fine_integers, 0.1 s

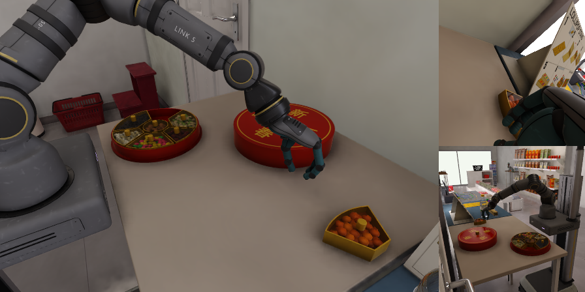R 528 -210 928, 2 -4 -100, 50 -86 5, 19, tips 12 24 104, 18 55 105, 3 55 105. Base. Camera 215 -508 1254, 36 76 -54, 89 -46 -5
52764,-21023,92786,29867,8083,146,1851,1248,2386,10403,1779,5491,10504,315,5504,10528,0,0,0

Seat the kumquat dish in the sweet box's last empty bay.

54413,-28212,92860,29099,10385,312,1873,1173,2390,10406,1776,5450,10502,317,5510,10525,-3,-4,-1
